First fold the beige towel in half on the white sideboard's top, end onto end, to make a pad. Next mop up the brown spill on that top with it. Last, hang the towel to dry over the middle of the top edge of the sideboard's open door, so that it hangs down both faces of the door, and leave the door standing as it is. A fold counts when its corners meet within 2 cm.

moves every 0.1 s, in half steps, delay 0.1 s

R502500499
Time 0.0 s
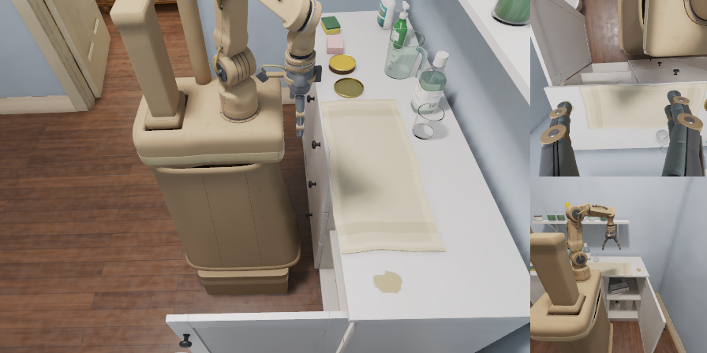C552 R513639405500600500499500600106t500437622i510562623m490562623e479582445

R502504499
R503516498e500516500
R503530498e502532499
R502542499e500540500
R502552499e500540500
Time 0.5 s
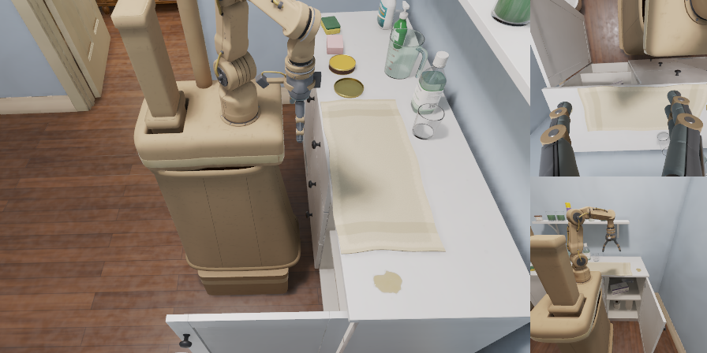C552 R513643404500600500499500600106t500437622i510562623m490562623e479585445

R502548499e500540500
R502540499e500540500
R503538498e500540500
R503542498e500540500
R502540499e500540500
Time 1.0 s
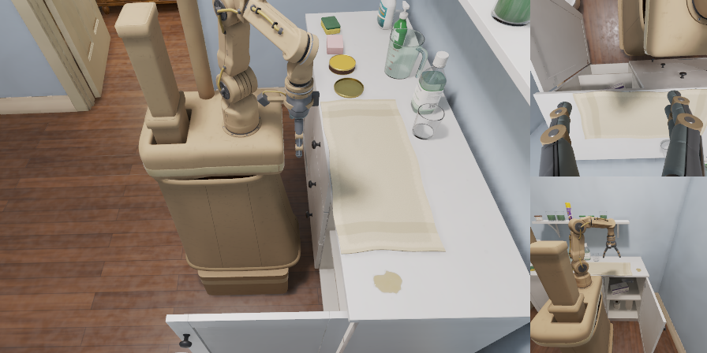C552 R513656404500600500499500600106t500437622i510562623m490562623e479597445

R502540499e500540500
R502538499e500540500
R502536499e500540500
R502528499e500540500
R502516499e500526500
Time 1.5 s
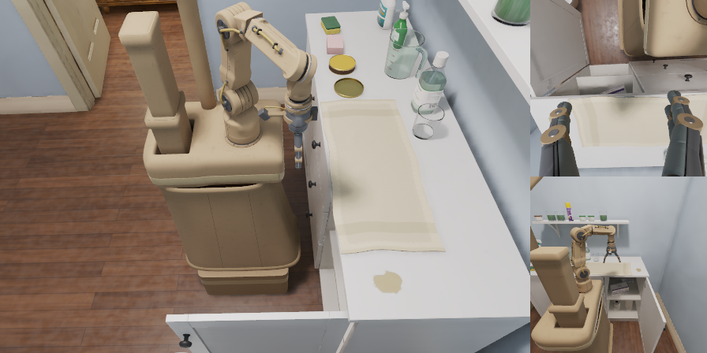C552 R513666404500600500499500600106t500437622i510562623m490562623e479608445

hold
hold
hold
hold
R527512537500518500500t500502500i500499500m500499500
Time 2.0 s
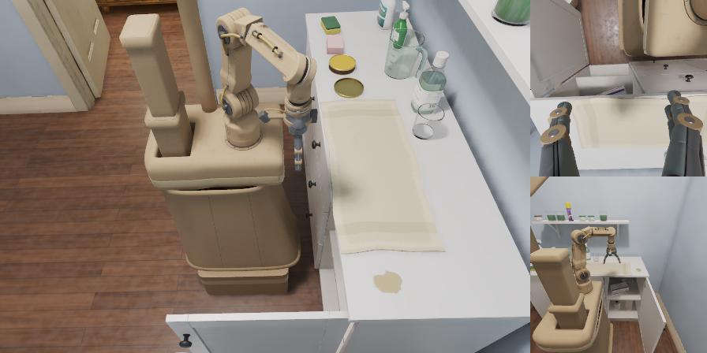C552 R513667404500600500499500600106t500437622i510562623m490562623e479611445

R551524574500534500500t500505502i500496501m500496501
R559528591500540500500t500502500i500498500m500498500
R559528591502542499500t500504500i500496500m500496500
R557528588503540500500i500497499m500497499
R558528587503540500500t500503499i500496499m500496499
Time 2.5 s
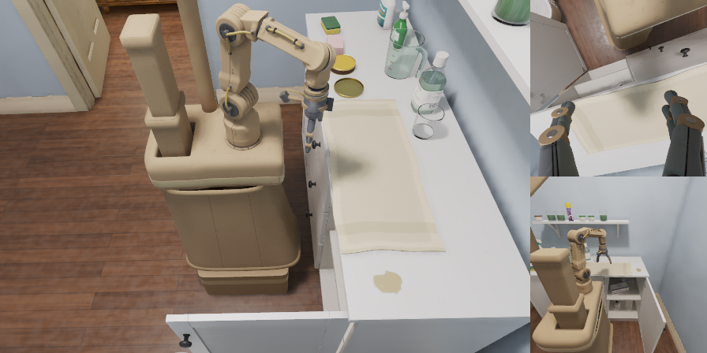C552 R526673425500600499530501595102t500441623i510558624m490558624e479611449

R557528585502542499500t500503499i500496499m500496499
R556528583503542498500t500503500i500495500m500495500
R556528583503540498500t500503500i500495500m500495500
R556530583503540498500t500503500i500494500m500494500
R555532582507538499500t500503500i500495500m500495500
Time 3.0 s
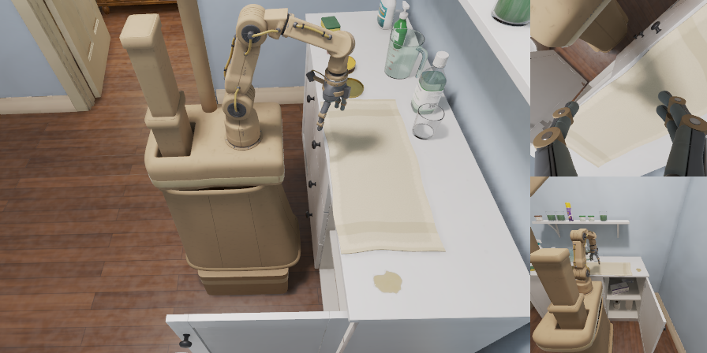C552 R541681448499600499563501577091t500446622i510551623m490551623e488612450

R555532582510536500500t500505500i500495500m500495500
R553532580511536501500t500503500i500496500m500496500
R553532580513536500500t500505500i500495500m500495500
R555534579513536500500i500496500m500496500
R555536579513534500500t500506499i500495500m500495500
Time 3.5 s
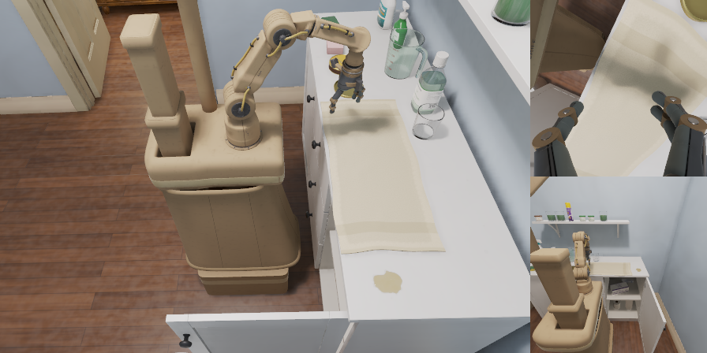C552 R555690470499600507586498551078t500452623i510544623m490544623e504619456

R552536579513534500500t500503500
R550536576514536499500t500503500i500495500m500495500
R551536574513536497500t500503500
R551534574512534498500t500504500i500495500m500495500
R551534577513534500500t500504500
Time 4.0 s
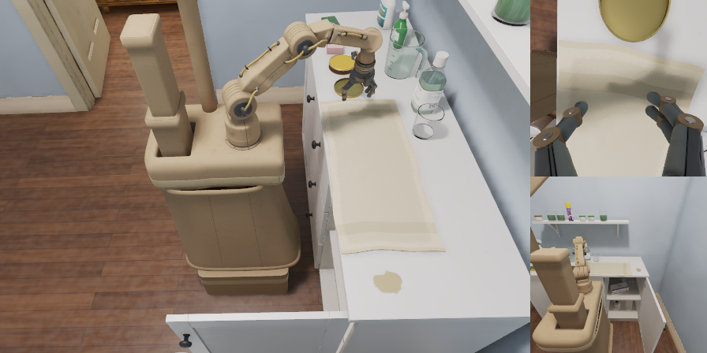C552 R569700492502599517598494520067t500457622i510538623m490538623e517632465

R549532571513532500500t500504500
R531520542507520499500t500504500
R511506514504508499500
R503500500t500499500i500499500m500499500
Rt500504500i500495500m500495500
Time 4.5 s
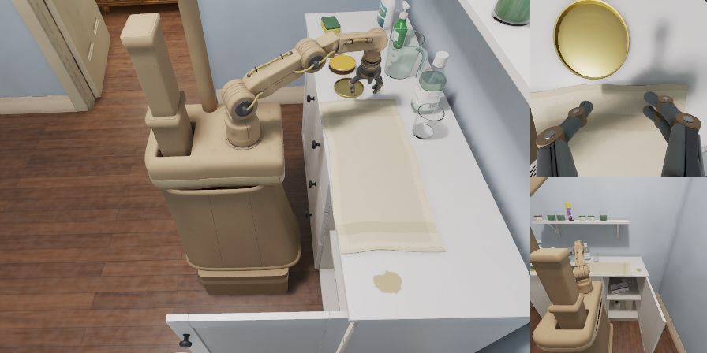C552 R577705504505597522600494501059t500462622i510535623m490535623e524648471

R500504500499500498500t500502500i500499500m500499500
R496524501491500502500t500504500i500497500m500497500
R490544500482500504500t500501500i500502500m500502500
R490548500485502504500
R494540499491500502500
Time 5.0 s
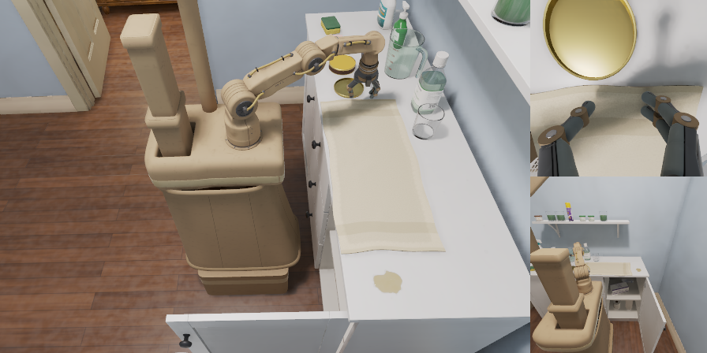C552 R575712504504599514600496501054t500465622i510533623m490533623e525651473

R497532500496500501500
R499528498
R500518497t500499500
hold
Rm500498501
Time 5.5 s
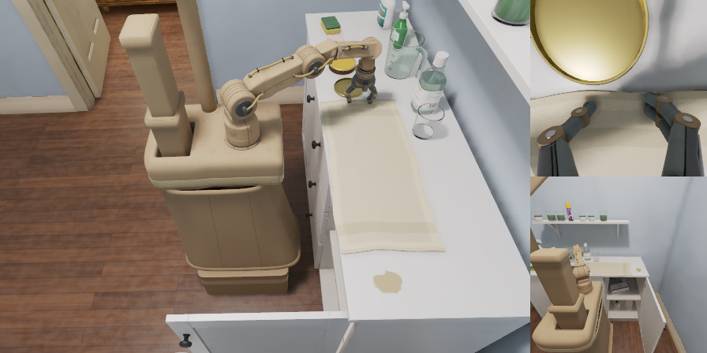C552 R574717504503599512600497501055t500467621i510535623m490536623e525655475

Rt500497501
Rt500496501
R504510499m500497501
R504506499t500499501i500497500m500496500
R503506498t500503501i500498500m500498500
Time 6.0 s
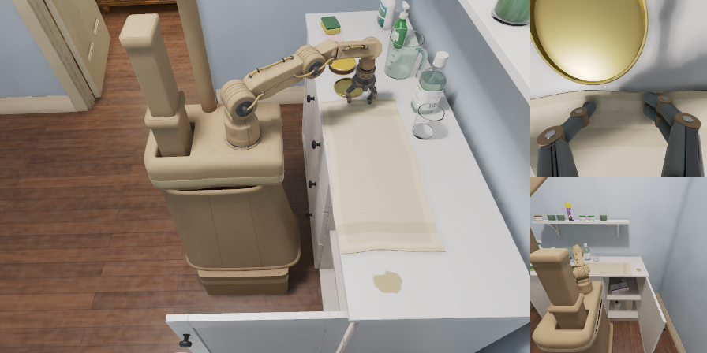C552 R575717504503599512600497501055t500466622i510535623m490535623e525655475

Rt500507500i500495500m500496500
Rt500507500m500496500
Rt500507500i500496500m500495500
Rt500507500i500496500m500495500
Ri500496500m500495500
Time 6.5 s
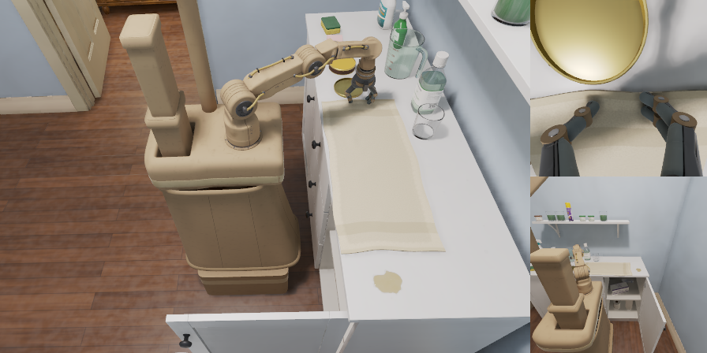C552 R575716504503599512600497501045t500471622i510530623m490532623e525655475

Rt500506500i500496500m500495500
Rt500506499i500496499m500494499
Ri500496499m500494500
Rt500505499i500496499m500495500
Rt500504500i500497500m500496500
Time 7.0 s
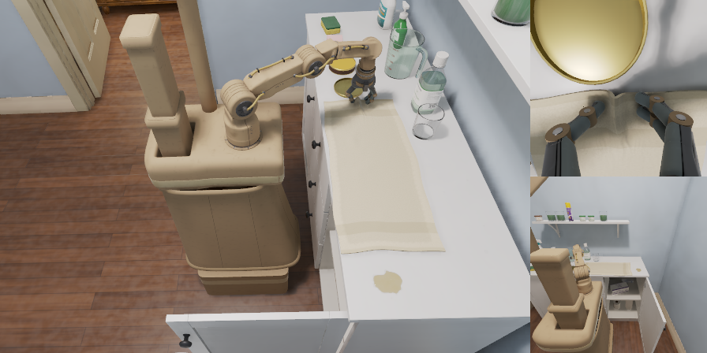C552 R575717504503599512600497501034t500477621i510525622m490527622e525655475

Rm500496500
Rt500503500i500497500m500496500
R502504499t500503500m500496500
R502498499i500497500m500496500
R502488499t500502500m500496500
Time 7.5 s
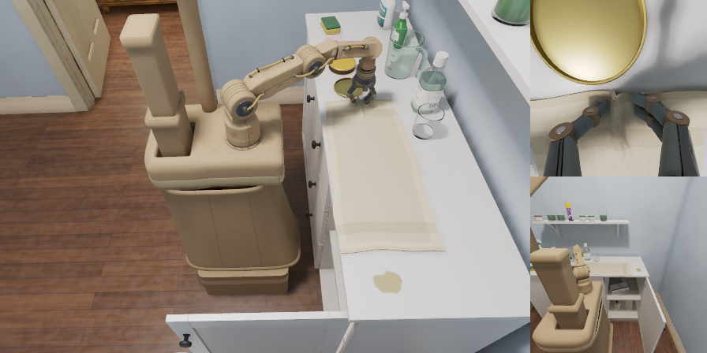C552 R575717504503599511600497501027t500481621i510521622m490524622e525655475

R500478497502500499500t500499500i500500501m500498500
R500472497503504498500t500495501i500503501m500501501
R500476497503528495500t500489502i500508501m500507501
R500484497502554493500t500494501i500503500m500503501
R500490500501572494500t500492501i500506500m500506500
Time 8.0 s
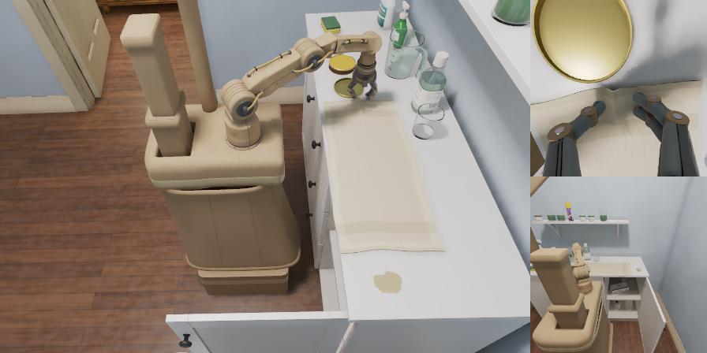C552 R575711504508599512599494486034t500476622i510524623m490525623e524649474

R503492500501582494500t500497500i500502500m500502500
R504494499502588493500t500496500i500504500m500504500
R506496498502588493500m500502500
R504498499502588493500t500498500i500503500m500502500
R504500499503588495500t500498500i500503500m500502500
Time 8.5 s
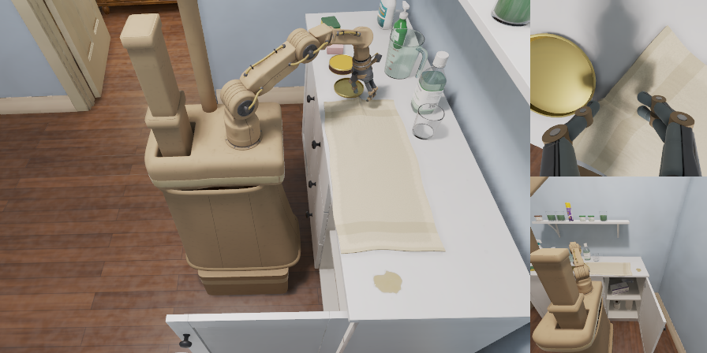C552 R576710504520598501553490416044t500470622i510529623m490529623e520644477

R506498501503588495500i500502500
R504498499501584494500
R502500499500552497500
R500502497502518499500
R500500497
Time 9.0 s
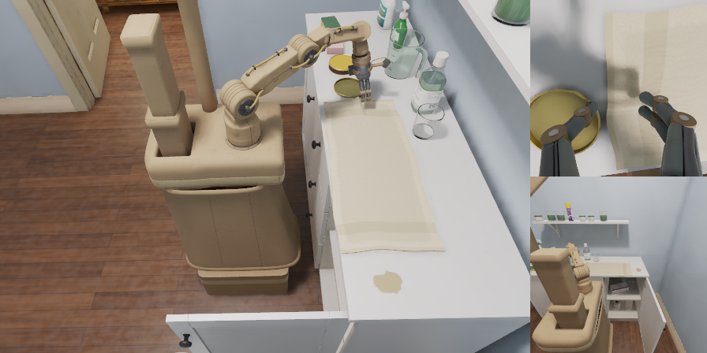C552 R577709504521597490499490401047t500469622i510530623m490530623e521650481

R500498497500500500500
hold
hold
hold
R499500498
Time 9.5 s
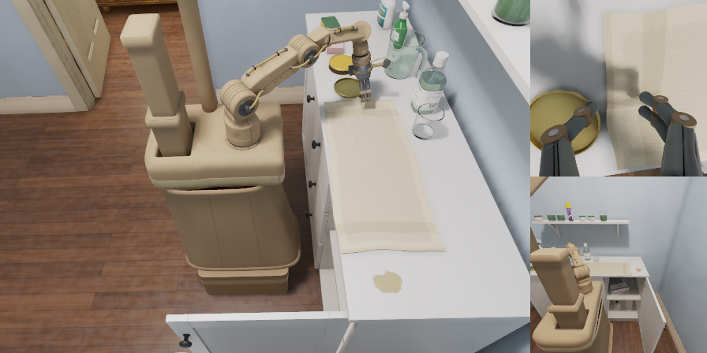C552 R577709504521597490499490401047t500469622i510530623m490530623e521650481

R499508498
R498520497
R496528495
R495530494
R491524492t500502500i500498500m500498500
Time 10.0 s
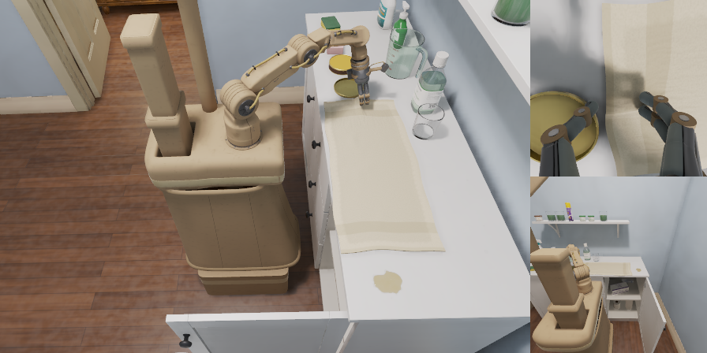C552 R577715504521597490499490401047t500469622i510530623m490530623e520650481

R484512492t500506499i500496499m500496499
R484504492t500502500i500499500m500499500
hold
Rt500498500
R499500498
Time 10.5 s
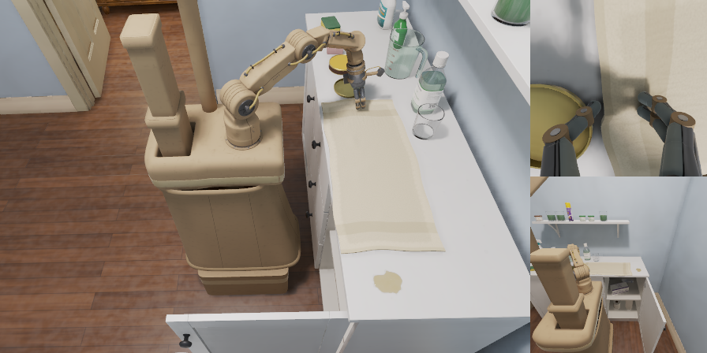C552 R574716503522597490499490400042t500472622i510529623m490529623e519646480

Rt500501500i500499500m500499500
Rt500507499i500495499m500495499
Rt500511498i500492499m500492499
Rt500512497i500491498m500491498
Rt500510498i500492499m500491499
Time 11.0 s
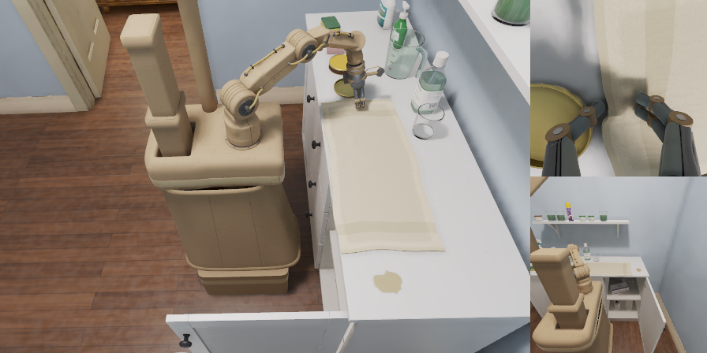C552 R574716503521597490499490401031t500479621i510524622m490524622e519646480

R498498497i500493499m500493499
Rt500506499i500494499m500493499
R499498496i500495500
R501498494t500505499i500495499m500494499
Ri500495500
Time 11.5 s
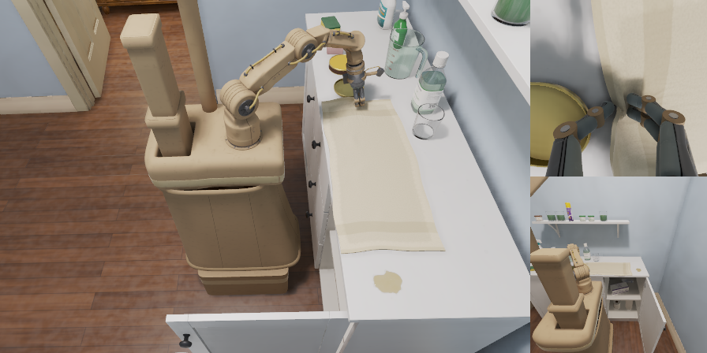C552 R574716502521597490499490401012t500488619i510515621m490515621e519645480

R500496497t500504500i500496500m500495500
R500494497t500503500i500496500
Rt500504500m500496500
R500496500t500504499i500496499m500495499
R500494500t500505499i500495499m500495499
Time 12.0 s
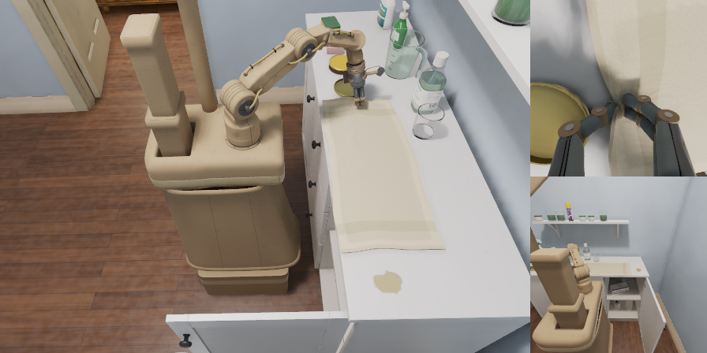C552 R574715502521597490499490401004t500492619i510511621m490511621e519645480

R500494500m500495499
Ri500495499
Rt500506498i500494498m500494498
hold
hold
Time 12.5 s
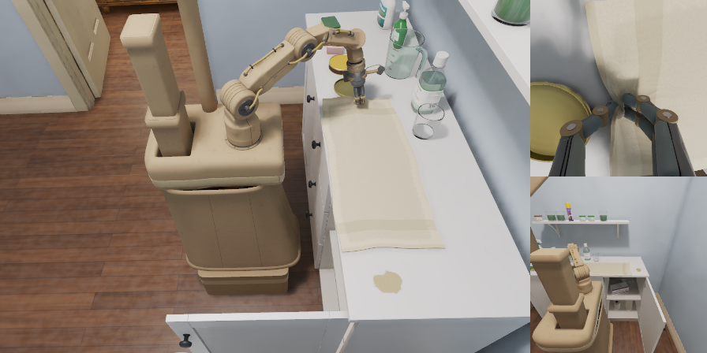C552 R574714502521597490499490401003t500493620i510510622m490510622e519644480

Rm500494498
Ri500493498
R499498496
hold
R500500497
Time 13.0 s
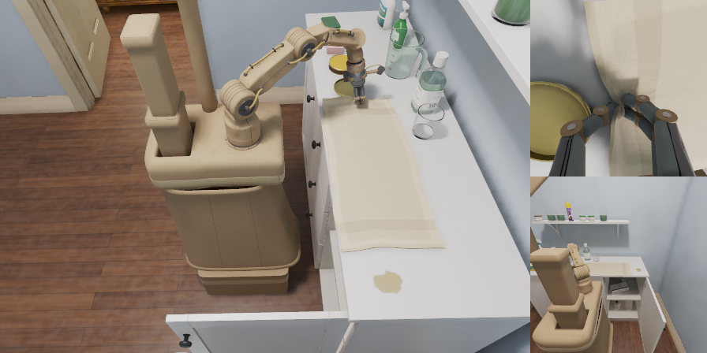C552 R574714502521597490499490401003t500493620i510510622m490510622e518644480

Rt500507498m500494498
hold
R500498497503500500500t500507497
R500498487517498499500t500507497i500492497m500493497
R501496479533498500500m500492497
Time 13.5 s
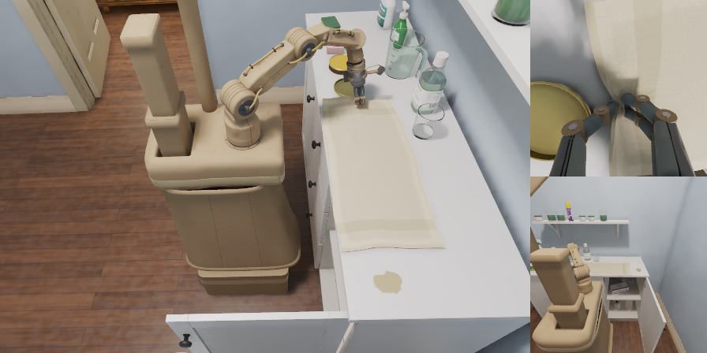C552 R574714502521597493499492400003t500493620i510511623m490510622e518644479

R500494472541500501500
R501492469541500501500
R500494467540500499500
R500494464540502499500t500508496
R502494460534502498500
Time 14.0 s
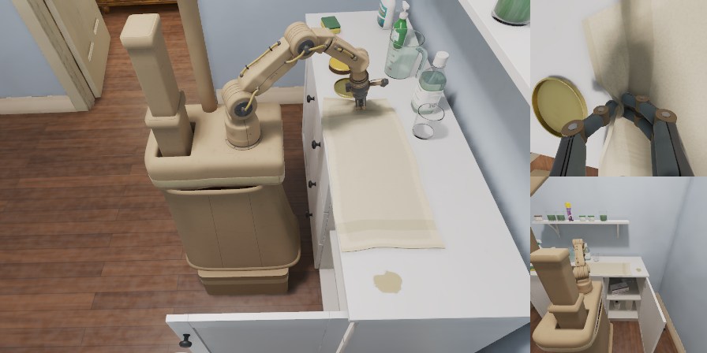C552 R573713495522593529500529404003t500492621i510510622m490509622e517633466

R502496460526500497500
R501496463520498497500
R501498463516498498500
R500498462514498499500
R500500464513498500500
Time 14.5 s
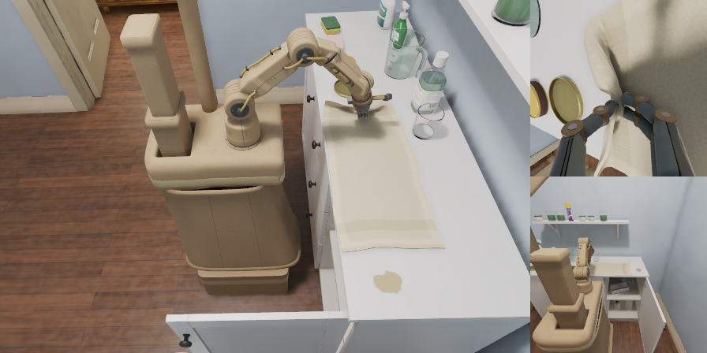C552 R574711485524584548501549413003t500492621i510509622m490508622e518631455

R501500479507498499500
R501500492
hold
hold
hold
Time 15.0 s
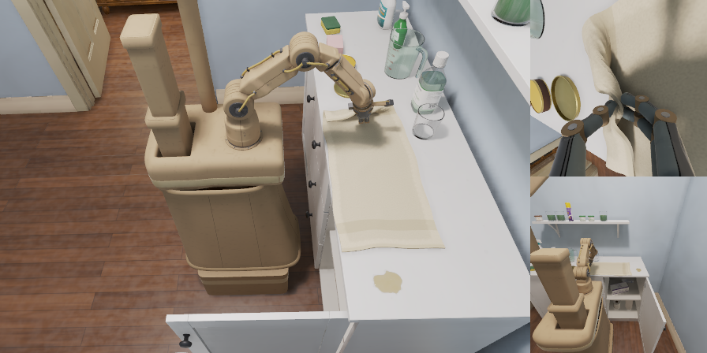C552 R574711481524582552502553415003t500492621i510509622m490508622e519631451

hold
hold
R500500490502508496500
R501498482504518492500
R500498477504522492500
